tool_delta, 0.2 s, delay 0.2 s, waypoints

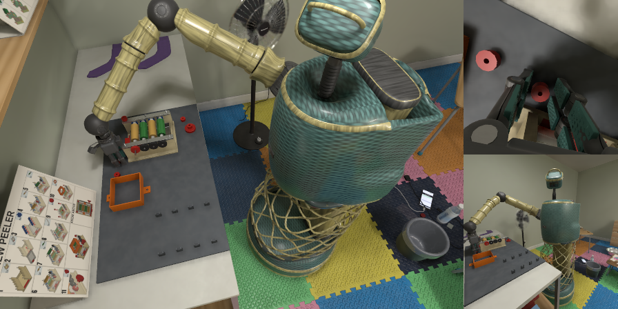R -550 981 707, 1 100 0, -36 1 93, 35. Base. Camera 1012, -3 81 59, 100 4 0

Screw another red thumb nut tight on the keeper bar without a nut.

R500500493501500500477 B500500500
